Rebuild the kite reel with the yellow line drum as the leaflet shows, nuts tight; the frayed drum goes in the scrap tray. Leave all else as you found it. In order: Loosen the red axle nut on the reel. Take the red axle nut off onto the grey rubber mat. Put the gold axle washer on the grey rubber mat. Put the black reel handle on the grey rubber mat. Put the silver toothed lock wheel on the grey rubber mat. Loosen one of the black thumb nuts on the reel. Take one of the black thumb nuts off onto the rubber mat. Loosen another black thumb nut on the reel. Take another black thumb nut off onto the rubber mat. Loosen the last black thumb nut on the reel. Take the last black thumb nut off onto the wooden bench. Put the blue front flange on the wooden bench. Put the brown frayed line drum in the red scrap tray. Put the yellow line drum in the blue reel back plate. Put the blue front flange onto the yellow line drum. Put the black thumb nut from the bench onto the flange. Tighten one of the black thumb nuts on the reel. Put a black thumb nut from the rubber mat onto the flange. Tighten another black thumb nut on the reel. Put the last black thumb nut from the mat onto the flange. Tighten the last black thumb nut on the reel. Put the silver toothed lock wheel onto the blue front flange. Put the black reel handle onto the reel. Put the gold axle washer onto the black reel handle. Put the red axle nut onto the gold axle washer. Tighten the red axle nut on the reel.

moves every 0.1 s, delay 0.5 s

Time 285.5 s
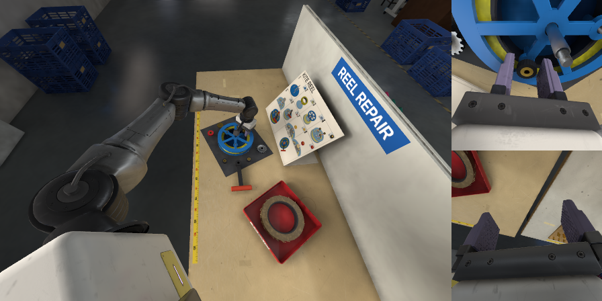C560 R599597201500600500561500421094e593559120 L526670375500600500413500550036e456591350 E552560

L500500500500439500500
L501499500500439500500
L500500500500444500500
L500500500500464500500e500499500
L499500500500486500500
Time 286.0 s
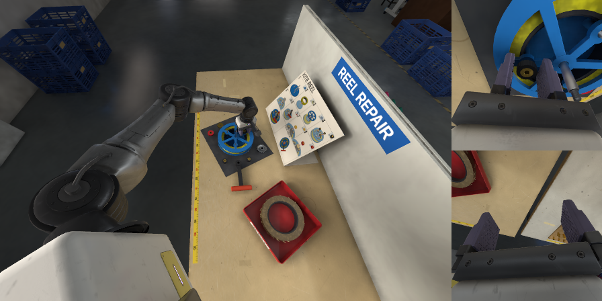C560 R599597201500600500561500421094e593559120 L526670375500600500416500446036e455592349 E552560

hold
L500500500
L500500500500500500464
hold
L500500500
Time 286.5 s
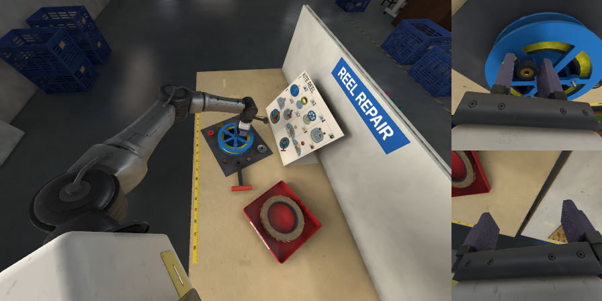C560 R599597201500600500561500421094e593559120 L526670375500600500476500403036e455593349 E552560

hold
hold
hold
L500500500500504500500
L500500500500524500500
L500500500500546500500
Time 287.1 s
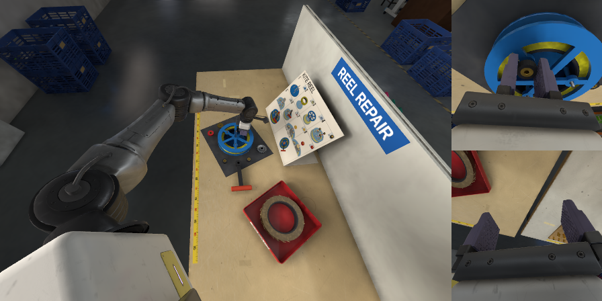C560 R599597201500600500561500421094e593559120 L526670375500600500476500403026e455593349 E552560

L500500500500558500500e503498501
L500500500500560500500
L500500500500560500500
L500500500500560500500
L500500500500561500500e502497501
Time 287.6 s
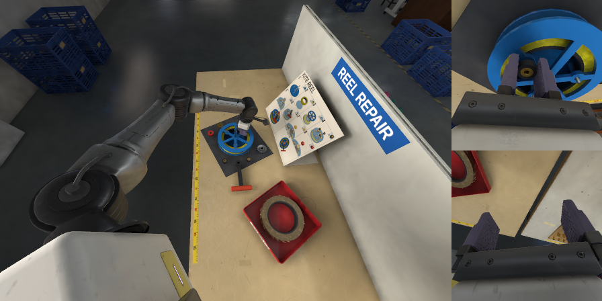C560 R599597201500600500561500421094e593559120 L526670375500600500446500416025e455593349 E552560

L500500500500561500500
L500500500500560500500
L500500500500560500500e501498500
L500500500500560500500
L500500500500560500500
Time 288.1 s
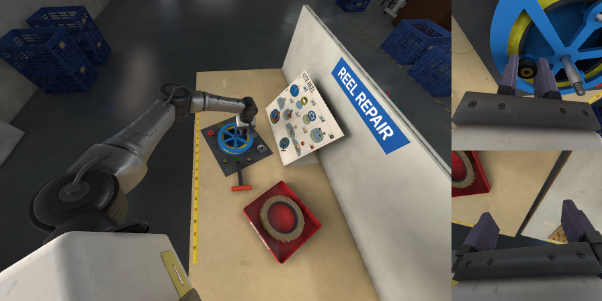C560 R599597201500600500561500421094e593559120 L526670375500600500400500508025e456592349 E552560

L500500500500560500500
L500500500500561500500e501497501
L500501500499561500500
L500501500499560500500
L500500500500560500500
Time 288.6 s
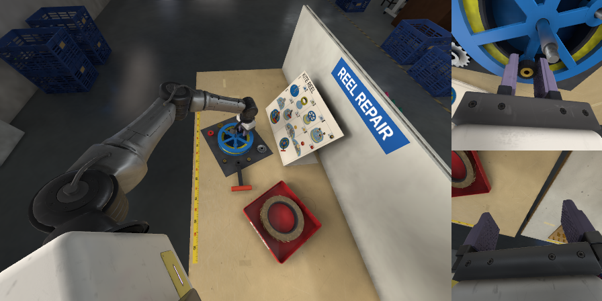C560 R599597201500600500561500421094e593559120 L526670375500600500461500592025e456592349 E552560

L500500500500560500500e500498500
L500500500500560500500
L500500500500560500500
L500500500499560500500e501498500
L500500500499560500500
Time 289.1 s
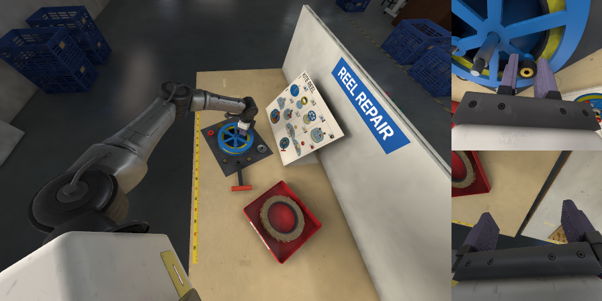C560 R599597201500600500561500421094e593559120 L526670375500600500563500577025e456591350 E552560

L500500501500561500500
L500500500500557500500e500498500
L500500500500536500500
L500500500500514500500
hold
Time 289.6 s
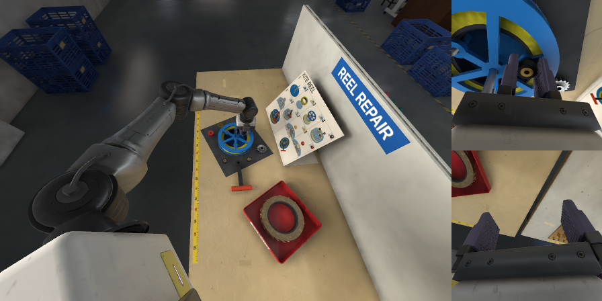C560 R599597201500600500561500421094e593559120 L526670375500600500600500491025e456591350 E552560

hold
L500500500500500500511
hold
hold
hold
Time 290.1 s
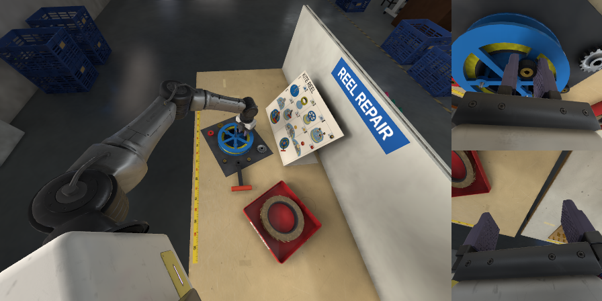C560 R599597201500600500561500421094e593559120 L526671375500600500574500432025e457590350 E552560

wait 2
L500500500500496500500
L500500500500476500500
L500500500500454500500
L500500500500442500500e499500500
L500500500500440500500
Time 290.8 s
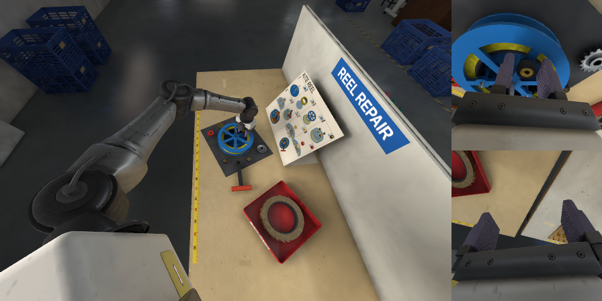C560 R599597201500600500561500421094e593559120 L526671375500600500574500432036e457590350 E552560

L500500501500440500500
L500500500500439500500e500500500
L500500500500440500500
L500500500500440500500
L500500500500440501500e500500500
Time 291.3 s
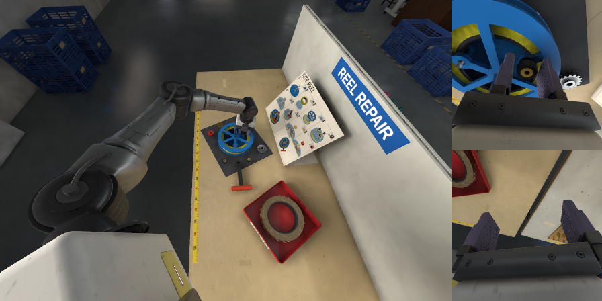C560 R599597201500600500561500421094e593559120 L526671375500600500600500491036e456591350 E552560

L500500500500440501500
L501499500500440500500
L500500500500440500500e500500500
L500500500500440500500
L500500500500439500500
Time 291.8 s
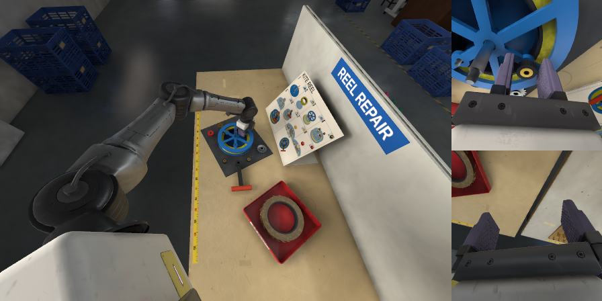C560 R599597201500600500561500421094e593559120 L526671375500600500554500584036e456591350 E552560

L500500500500439500500
L499500500500440500500e499501500
L499501500500440501500
L500500500500440500500e500500500
L501500500500440500500
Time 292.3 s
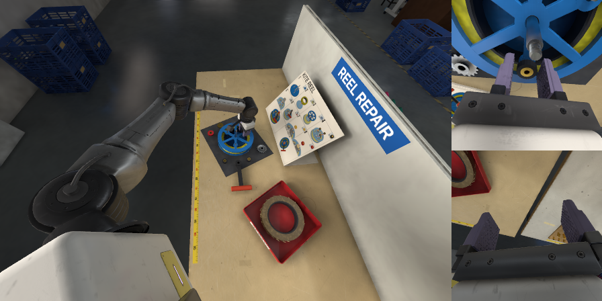C560 R600597201500600500561500421094e593559120 L526670375500600500442500581036e456591350 E552560

L500499500500440500500
L500500500500440500500e500500500
L500500500500440500500
L500500500500440500500
L500501500500444500500e500501500
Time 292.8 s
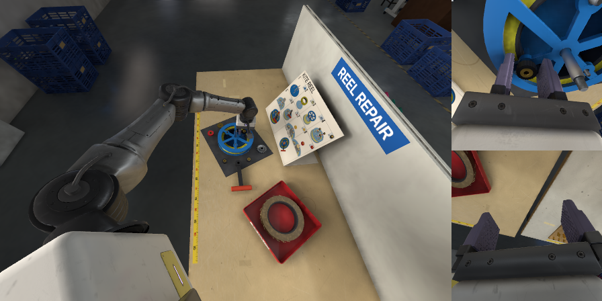C560 R599597201500600500561500421094e593559120 L526671375500600500400500497036e456592349 E552560

L500500500500464500500
L500499500500486500500
hold
hold
L500501500500500500464
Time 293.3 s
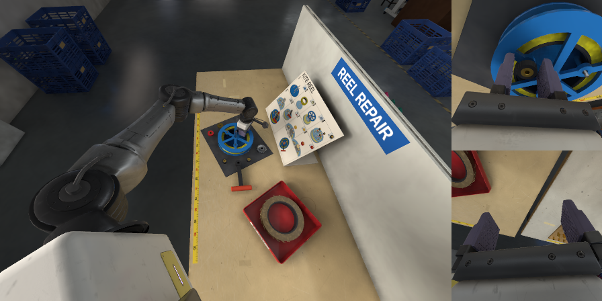C560 R599597200500600500561500421094e593559120 L526671375500600500464500407036e455593349 E552560

hold
hold
hold
hold
hold
L500500500500504500500
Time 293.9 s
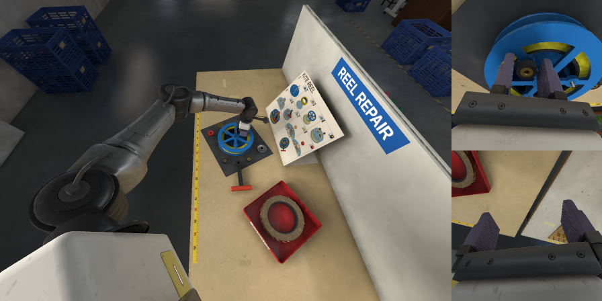C560 R599597201500600500561500421094e593559120 L526671375500600500476500403036e455593349 E552560

L500500500500525500500
L500500500500548500500
L500500500500560500500
L500500500500562500500e502496501
L500500500500562500500
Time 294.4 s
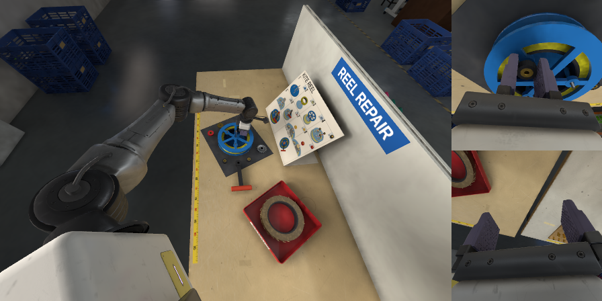C560 R599597201500600500561500421094e593559120 L526671375500600500476500403026e455593349 E552560

L500500500500562500500
L500500500500562500500
L500500500500562500500e502496501
L500500500500562500500
L500500500500563500500
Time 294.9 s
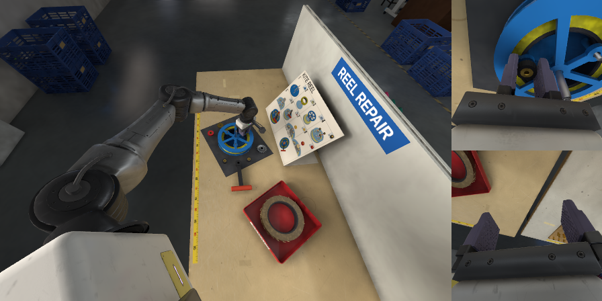C560 R599597201500600500561500421094e593559120 L526671375500600500409500458026e456592349 E552560

L500500500500562500500
L500500500500562500500e500499500
L500500500500562500500
L500500500499562500500
L500500500499563500500e500497500
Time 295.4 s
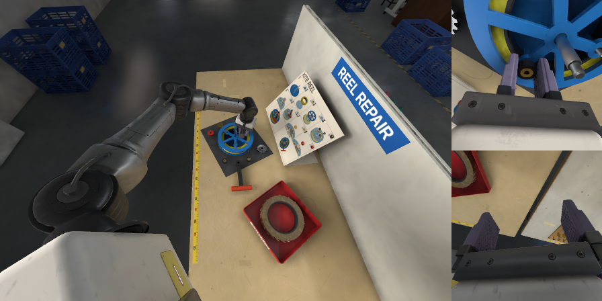C560 R599597201500600500561500421094e593559120 L526671375500600500416500555026e456591350 E552560

L500500500500562500500
L500500500500562500500
L500500500500562500500e500499500
L500500500500562500500
L500500500500562500500
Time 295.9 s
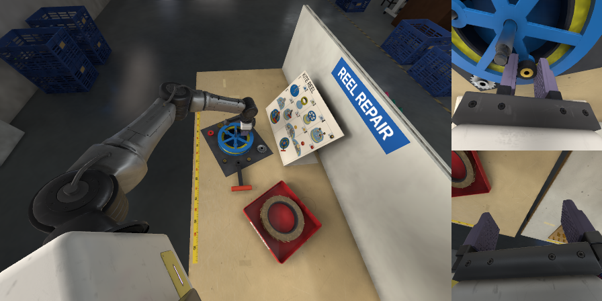C560 R599597201500600500561500421094e593559120 L526671375500600500524500597026e456591350 E552560

L500500500500563500500e503498501
L500500500500558500500
L500500500500537500500
L500500500500515500500
hold
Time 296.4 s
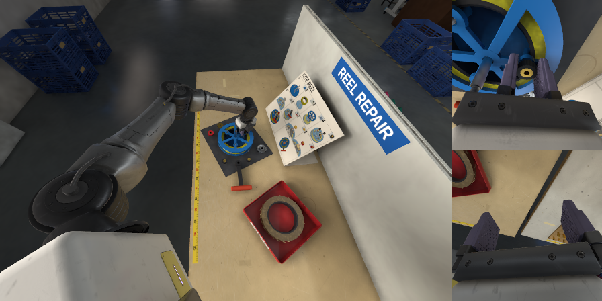C560 R599597201500600500561500421094e593559120 L526671375500600500598500521026e456591350 E552560

hold
L500500500500500500510
hold
hold
hold
